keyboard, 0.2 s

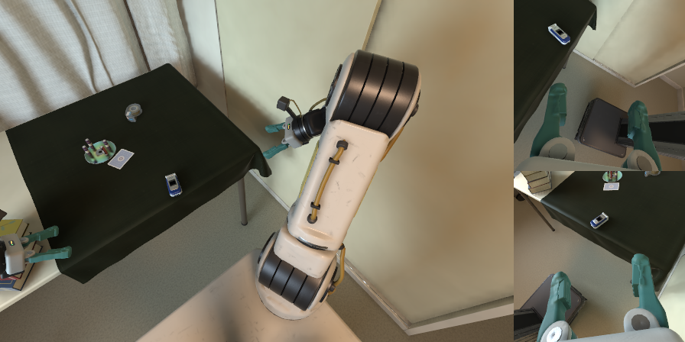R 34 558 498, -79 60 12, 9 -8 99, 72. L -437 583 225, 64 56 52, 73 -23 -64, 72. Camera 861, 0 81 58, 100 0 0

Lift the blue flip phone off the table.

R> a43 f22 s2 e7 j1
